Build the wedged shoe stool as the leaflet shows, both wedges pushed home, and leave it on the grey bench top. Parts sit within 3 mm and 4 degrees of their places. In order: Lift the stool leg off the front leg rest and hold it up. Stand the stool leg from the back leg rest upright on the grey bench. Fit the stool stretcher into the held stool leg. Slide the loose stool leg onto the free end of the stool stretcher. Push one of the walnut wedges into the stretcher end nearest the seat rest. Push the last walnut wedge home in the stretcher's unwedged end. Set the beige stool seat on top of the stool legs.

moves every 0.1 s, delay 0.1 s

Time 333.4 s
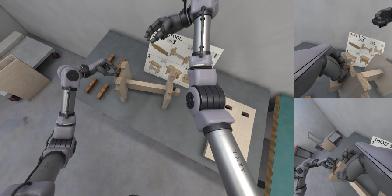C569 R506597357428545447461539584036t515521625i523572626m505573626r489540566l473538559e547589283 L458643344578562486480504402006t515465624i521444625m505445625r488457555l472460551e412639248

L501520500
L501520500
L501518500
L501516500
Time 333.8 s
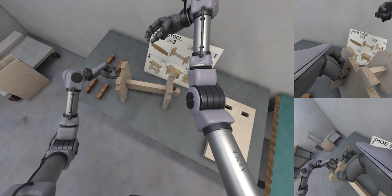C569 R506597357428545447461539584036t515521625i523572626m505573626r489540566l473538559e547589283 L459651344578561486480504402006t515465624i521444625m505445625r488457555l472460551e414640246

L500514500
L500512500501500500500
L500509500
L500507500
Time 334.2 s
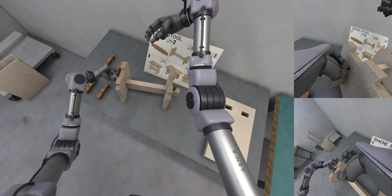C569 R506597357428545447461538584036t515521625i523572626m505573626r489540566l473538559e547589283 L459656344578561487480505402006t515465624i521444625m505445625r488457555l472460551e415641245

L500505500
L501505500
hold
hold
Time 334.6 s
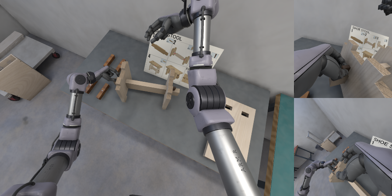C569 R506597357428545447461538584036t515521625i523572626m505573626r489540566l473538559e547589283 L459658344578561487480505402006t515465624i521444625m505445625r488457555l472460551e415642245

hold
hold
L500500500
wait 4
Lm500517490
hold
hold
Rt500499500i500502500m500501500 Lt502480493i499511496m500512494
Rt500495500i500505500m500505500 L500501500t500494498i500503499m500504498
Lt500501500i500499500m500499500
L500501499
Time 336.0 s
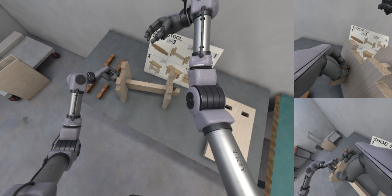C569 R506597357428545447461538584041t515519625i523575626m505575626r489540566l473538559e547589283 L459658344578561487480505402008t515466624i521444625m505444625r488457555l472460551e416642245

Li500499500m500499500
Lt500500499i500499500m500499500
L498498500t500503500i500497500m500497500
L496495501t500507500i501492500m500491500r500501503l500501503
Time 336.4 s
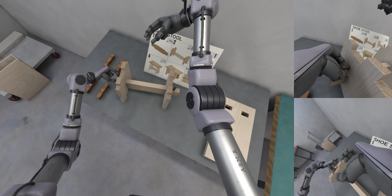C569 R506597357428545447461539584046t515517625i523577626m505578626r489540566l473538559e547589283 L459658344578562487480505402011t515468624i521442625m505442626r488457555l472460551e415642245

L492489502t500510500i501490499m500488499r500503506l500501504
L489483502t500510500i501489500m500488500r500502508l500501504
R503502500499502500500 L487479502499500500500t500508500i501491500m500491500r500502506l500501504
R507504499497504501500 L486477502t500504500r500500505l500501504
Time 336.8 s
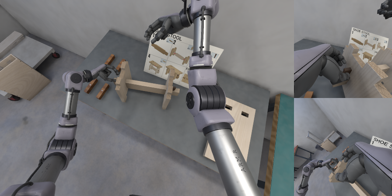C569 R506597357428545447462539584046t515517625i523577626m505578626r489540566l473538559e547589283 L455653344578562487480505402033t515478624i523430625m505429625r489460562l473461555e412640246

R515509498495507502500 L489479501498500500500i500497500l500501503
R522514496492509502500 L492482499498499500500l500501502
R529518494490512502500 L497486497497499500500
R532520492488514503500 L499489496496498500500
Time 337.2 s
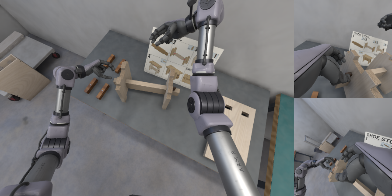C569 R513601356422539451470545584046t515517625i523577626m505578626r489540566l473538559e550596281 L451645344578561486481502402040t515481624i523426625m505426625r489460566l473462559e406636248

R534522488488515503500 L500489496496498499500
R533523485488515502500 L499490496496498499500
R533524481487515501500 L499489495496499500500
R532524478487514501500 L500489495496499500500
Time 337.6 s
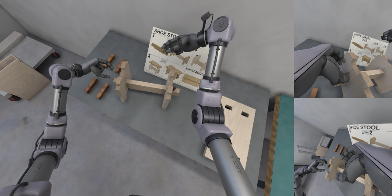C569 R526610351411529464487559580046t515517625i523577626m505578626r489540566l473538559e557611274 L451640343578560485484496401040t515481624i523426625m505426625r489460566l473463559e404635247

R533525475488514501500 L500488496496498500500
R532526471488514500500 L500488496495498500500
R532527467488515499500 L500488495495498500500
R531528464487515499500 L500487495495498500500
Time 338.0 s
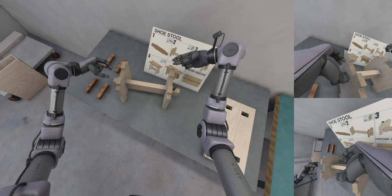C569 R539620341405524480503572570046t515517625i523577626m505578626r489540566l473538559e566625262 L451635341579559483486490401040t515481624i523426625m505426625r489460566l473463559e402634248

R529529461487513499500 L500488494496498500500
R527529460488512498500 L500488495496498500500
R525530457488512497500 L500488495496498500500
R522530457488511497500 L500488495495498500500
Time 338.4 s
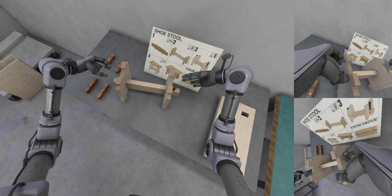C569 R551632325403524495518582554046t515517625i523577626m505578626r489540566l473538559e577637243 L451630338579558482489484402040t515481624i523426625m505426625r489460566l473463559e400633248

R519531455487511497500 L500488495496498500500
R517531455487510496500 L500488495496498500500
R513531455488510496500 L500488495496498500500
R511532455489509496500 L500487495495498500500
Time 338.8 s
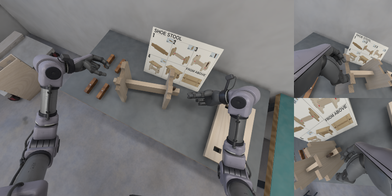C569 R559645307405529506529589535046t515517625i523577626m505578626r489540566l473538559e588642222 L451625336580557481492478403040t515481624i523426625m505426625r489460566l473463559e398631248

R509529458490508496500 L500489495496499500500
R507526462490508496500 L500490496496499500500
R505520471492506497500 L500492497497499500500
R502513481495503498500 L500494498498499500500
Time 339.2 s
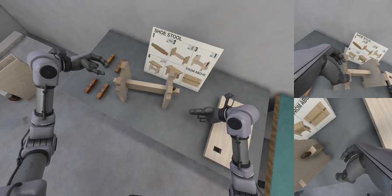C569 R562657290408536513538591517046t515517625i523577626m505578626r489540566l473538559e595642201 L451620334580556479495472404040t515481624i523426625m505426625r489460566l473463559e396629250

R501505491
hold
R501500500500500500500
hold
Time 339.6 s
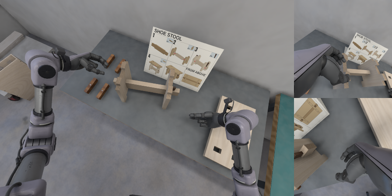C569 R562659287408537514539591514046t515517625i523577626m505578626r489540566l473538559e596641196 L451619334580556479495471404040t515481624i523426625m505426625r489460566l473463559e396629250

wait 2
B501498494
B502493482
R501500500 B504487468
B505482456
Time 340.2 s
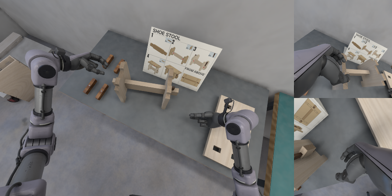C569 R562659287408537514539591514046t515517625i523577626m505578626r489540566l473538559e597641196 L450619334580556479495471404040t515481624i523426625m505426625r489460566l473463559e396629250

B507479446
B508475437
B508472430
B508469423
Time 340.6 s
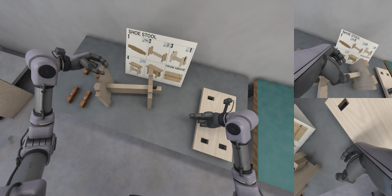C569 R562659287408537514539591514046t515517625i523577626m505578626r489540566l473538559e597641196 L451619334580556479495471404040t515481624i523426625m505426625r489460566l473463559e396629250

B508469420
B509468418
B509469420
B508470424
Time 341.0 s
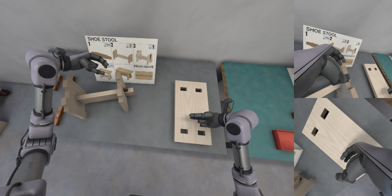C569 R563659287408537514539591514046t515517625i523577626m505578626r489540566l473538559e597641196 L451619334580556479495471404040t515481624i523426625m505426625r489460566l473463559e396629250

B508472429
B507476439
B506480449
B505484460
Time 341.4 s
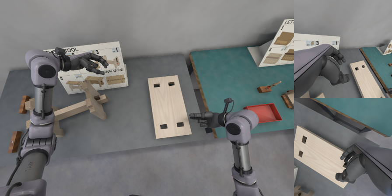C569 R563659287408537514539591514046t515517625i523577626m505578626r489540566l473538559e596641196 L451619334580556479495471405040t515481624i523426625m505426625r489460566l473463559e396629250

B504489471
B502494485
hold
hold
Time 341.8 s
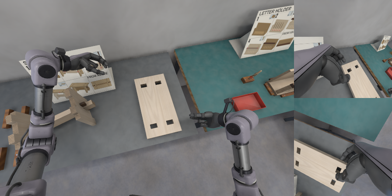C569 R563659287408537514539591514046t515517625i523577626m505578626r489540566l473538559e596641196 L451619334580556479495471404040t515481624i523426625m505426625r489460566l473463559e396629250

hold
hold
hold
hold
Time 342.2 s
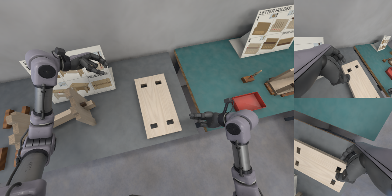C569 R563659287408537514539591514046t515517625i523577626m505578626r489540566l473538559e596641196 L451619334580556479495471404040t515481624i523426625m505426625r489460566l473463559e396629250

hold
R499501499499501500500 L504503503498499501500t500503500i500497500m500497500
R499502498499502500500 L509507506496497502500
R498504496498503499500 L517511510492495504500
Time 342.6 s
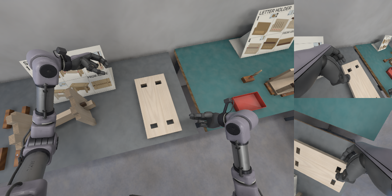C569 R562659286408537514539591513046t515517625i523577626m505578626r489540566l473538559e596641196 L452620335580556479496469405043t515482624i523424625m505424625r489460566l473463559e398629251

R497505495497505499500 L523516514489494505500
R496506495497506499500 L527521516487493505500
R496506494497506498500 L527526517485492505500
R495507493496506498500 L525532516484491505500
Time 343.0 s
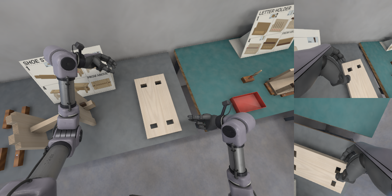C569 R561662285410539519541591507046t515517625i523577626m505578626r489540566l473538559e592643193 L461627340579557477507455411046t515484624i523423625m505423625r489460566l473463559e418635259

R495507493496506499500 L522537516483491505500
R495507493496506499500 L519541515483490505500
R496507493497506498500 L515540513484491505500
R495507493497507498500 L512540510484492505500
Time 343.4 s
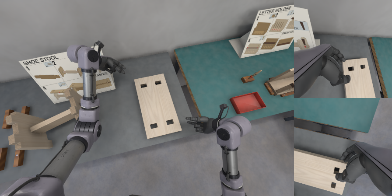C569 R559664282413543525544590498046t515517625i523577626m505578626r489540566l473538559e585646191 L469643346579556474521436426046t515484624i523423625m505423625r489460566l473463559e438635265

R494507494496507499500 L509537508483492505500
R495506494496506499500 L509531506483492505500
R496506494496505499500 L509528505483492504500
R496507494497505498500 L509526503484492504500
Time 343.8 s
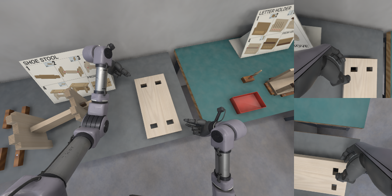C569 R558667279417546531545589489046t515517625i523577626m505578626r489540566l473538559e577649189 L473657350578553469532422447046t515484624i523423625m505423625r489460566l473463559e447631270

R495507494497506498500 L508525502484493505500
R495506495497506499500 L508523501485493505500
R496505496497505499500 L508522500486494505500
R498504496498503499500 L506518498490495504500
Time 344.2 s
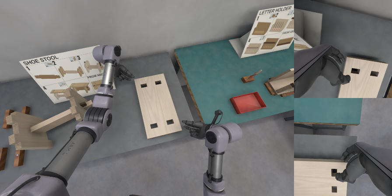C569 R556670278420549535545587482046t515517625i523577626m505578626r489540566l473538559e568651188 L477667350579550465541414470046t515484624i523423625m505423625r489460566l473463559e451625276

R498503497498502499500 L504512498494497503500
L502506498497498502500
hold
R500500500 L500500500500500500500
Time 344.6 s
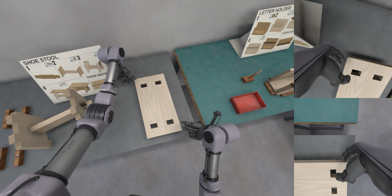C569 R555671277422550536546586479046t515517625i523577626m505578626r489540566l473538559e563651188 L478671349579550464545413479046t515484624i523423625m505423625r489460566l473463559e454621279

hold
hold
hold
R499505500 L500504501
R498510500 L501510501
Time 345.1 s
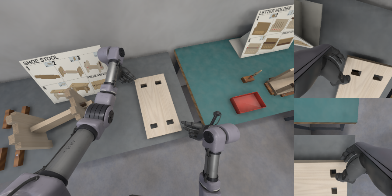C569 R555671276422550536546586479046t515517625i523577626m505578626r489540566l473538559e563651188 L478671349579550464545413479046t515484624i523423625m505423625r489460566l473463559e454621278

R497517499 L501516501
R498520499 L502520500
R498522499 L503521500
R497521499 L504521501
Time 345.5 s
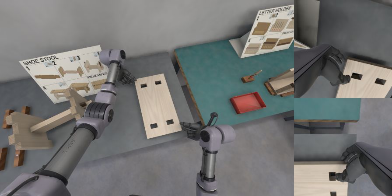C569 R554677276421550536546587479046t515517625i523577626m505578626r489540566l473538559e560651186 L479677350579550463545413479046t515484624i523423625m505423625r489460566l473463559e454620279

R493515499 L506515503
R490508498 L509508503
R488503497 L512503503
R487501497 L513501503
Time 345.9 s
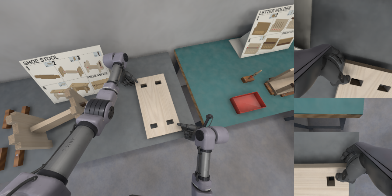C569 R552684276421550536545587479046t515517625i523577626m505578626r489540566l473538559e554651185 L481683350579550463545413479046t515484624i523423625m505423625r489460566l473463559e455616282

R489500497 L512500503
R492500499 L508500502
R496500499 L504500501
hold
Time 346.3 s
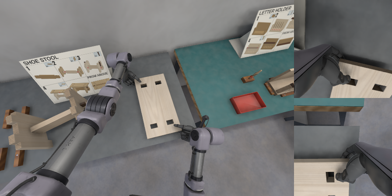C569 R547684275422550536546586479046t515517625i523577626m505578626r489540566l473538559e546651185 L486684351579550463545413479046t515484624i523423625m505423625r489460566l473463559e458613284

hold
hold
Rt500505500i500496500m500496500 L500500500t500496500i500503500m500504500
R500500500501501500500t500507500i499494500m500494500 Lt500495500i500505500m500505500
Rm500494500 Lt500495500m500505500
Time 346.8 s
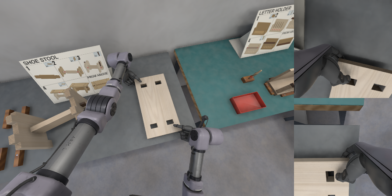C569 R547684274422550536546586479044t515517625i523576626m505577626r489540566l473538559e545651185 L486684351579550464545413479045t515483624i523423625m505424625r489460566l473463559e458612284

R500500500500500500500t500505500i499494500m500494500 Lt500496500i500504500m500505500
Rt500504500i499494500m500494500 Lt500497500i500504500m500505500
Rt500504500i499494500m500494500 Lt500497500i500504500m500505500
Rt500505500i500498500m500494500 Lt500497500i500504500m500505500
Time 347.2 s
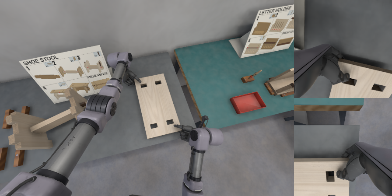C569 R547684275422550537546587479029t515525625i522569626m505569626r489540566l473538559e545651185 L486684351579550464545413479033t515478624i523429625m505430625r489460566l473463559e458612284

Rt500501499i500497499m500498499 Lt500497500i500499500m500500499
Rt501513496i499491497m500493496r500500499l500500499 Lt500497500m500499499
Rt502525491i499485495m500487494r500500497l500500497 Lt500497500
Rt503533487i498481494m500483492 Lt500497500
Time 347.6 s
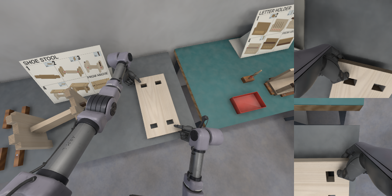C569 R547684275422550537545587479024t515527624i522567625m505566625r489540566l473538559e545651185 L486684351579550464545413479029t515474624i523429625m505431625r489460566l473463559e458612284

R500499500t504531488r500500497 Lt500497500
R500497500r500500497l500500498 L500498500t500496499i500503499m500503499
R500495500l500500498 L500496500t501484495i499509498m500509497r500500498l500500498
R501492500r500500497l500500498 L500492500t503473490i499515496m500515494r500500497
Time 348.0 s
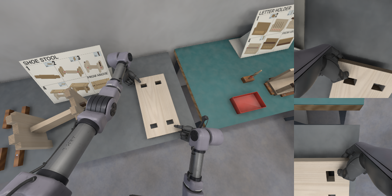C569 R547683275421550537545587479022t515529623i522566625m505566625r489540561l473538556e545651185 L486683351579550464545413479027t515471624i523429625m505430625r489460566l473463559e458613284

R501488501r500501497l500501498 L500488502t503472489i499518496m500518493l500500497
R503485502 L501484503r500500497
R506483503499499499500r500501497l500501498 L502481502m500518493r500500497l500500498
R512483504499498499500 L506482501500498501500i499517495l500500498
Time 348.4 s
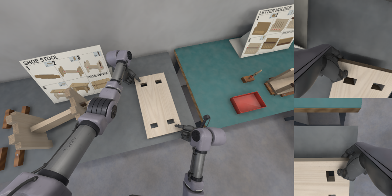C569 R547679275421550537545587479022t515529623i522567625m505566625r488541558l473539553e546651186 L487679351579549464545413479022t515468623i523430625m505431625r489460562l473463556e458615283

R519483506500497500500 L510483500501497501500r500500497l500500498
R528482510500495500500m500483492r500501499l500501498 L515482500501496501500
R535480513500494499500 L518480499500494500500t504474489r500499497l500499498
R539477517500493499500 L519478500500493500500
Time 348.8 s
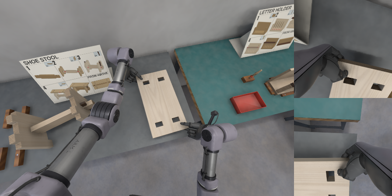C569 R555672277419549533546587481022t515530623i522567625m505566625r488542556l472540551e561651188 L491672351580550468546413481022t515468623i523430625m505431625r489460559l473463554e460619279

R539476519500492499500 L519477500501493501500
R534478517500493499500 L517478500501494501500r500499499l500499498
R528480514500494499500 L513481500500495501500
R520485510 L509486500500496501500
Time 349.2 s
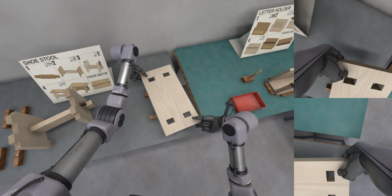C569 R570664284417550524548587486022t515530623i522567625m505566625r488542556l472540551e592643195 L499663350584549476547413486022t515468623i523430625m505431625r488458557l473461552e465621276

R514490508500497499500 L506490501
R508495504 L503494501
hold
hold
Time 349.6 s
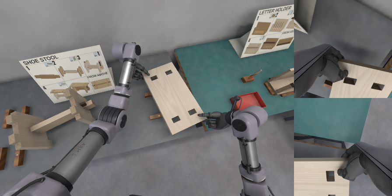C569 R574660286416550521548587488022t515530623i522567625m505566625r488542556l472540551e602637198 L501660350584549478548413487022t515468623i523430625m505431625r488458556l472461551e468621275

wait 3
L499498502
hold
L499498503
hold
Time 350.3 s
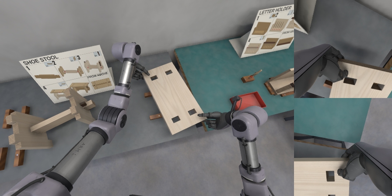C569 R574661286416550522548587488022t515530623i522567625m505566625r488542556l472540551e602637198 L501660350584549478548413487022t515468623i523430625m505431625r488458556l472461551e468621275

L499498502
hold
R502495500e502495500 L499495501e500497500
R502489500e502490500 L499490502e500491500
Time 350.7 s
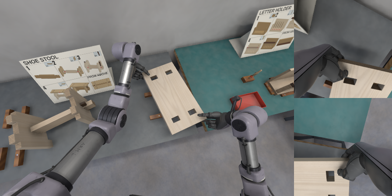C569 R574660286416550522548587488022t515530623i522567625m505566625r488542556l472540551e602638198 L501660351584549478548413487022t515468623i523430625m505431625r488458556l472461551e468621275

R502482501e501483501 L499483502e500484500
R502477501e501479501 L499477502e500479500
R502473501e504475501 L499472502e501477500
R502471500e505474501 L499471502e501477501
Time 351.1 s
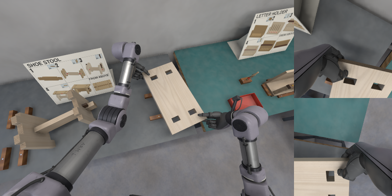C569 R574660286416550522548587488022t515530623i522567625m505566625r488542556l472540551e603638198 L501660351584549478548413487022t515468623i523430625m505431625r488458556l472461551e468622275

R502473500e504476501 L499473502t504475490m500518492r500499499l500499500e501478500
R502476500e502477501 L499476502e501479500
R501480500e500479500 L499479501e500479500
R502478500t503528489r500501500e500478500 L499478501e500478500
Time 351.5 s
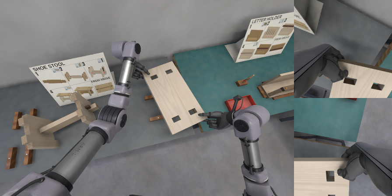C569 R574658286416550522548587488022t515529623i522567625m505566625r488542556l472540551e604637199 L501658351584549478548413487022t515468623i523430625m505431625r488457556l472460551e468621276

R502477501e501477501 L499476502e500477500
R502476501e501478501 L499476502e500478500
R501477501e501478501 L499476502e500478500
R501477500e501478500 L499478502e500479500
